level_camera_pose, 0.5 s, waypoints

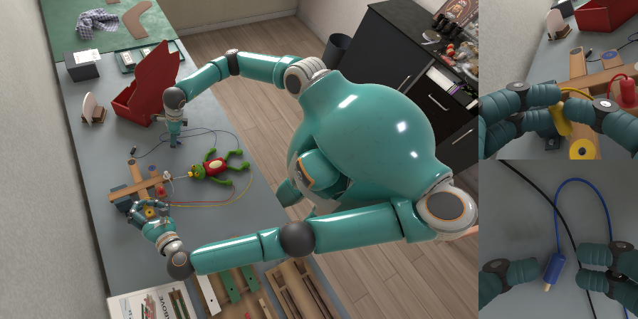R -165 845 607, -10 99 4, -2 -4 100, 26, tips 0 -22 130, 12 21 131, -12 21 131. L -206 741 296, -58 23 78, 78 42 46, 4, tips 0 12 130, 12 -6 130, -12 -11 132. Base. Camera 865, 9 84 53, 99 -11 0
R459711402490599504498496600026t500500500i500500500m500500500 L449685324442523578578542546004t500500500i500500500m500500500 B500500500

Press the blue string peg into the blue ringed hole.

R459715401487599505497495600014t500505497i500495498m500495498 L450691323443523579580536548000t500497499i500501500m500503499
